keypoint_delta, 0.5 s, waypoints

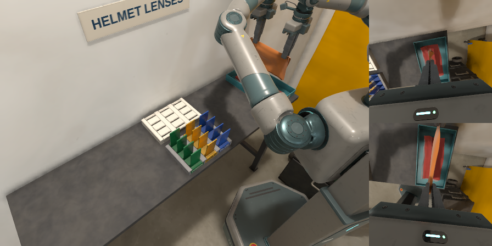R 480 578 920, 0 100 0, 79 0 62, 8. L 371 580 1056, 0 100 -2, 79 1 62, 2. Base. Camera 829, 1 76 65, 100 -1 0

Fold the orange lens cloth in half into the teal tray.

R533534523503500503496499497 L532534521498500498505501504 B500500500
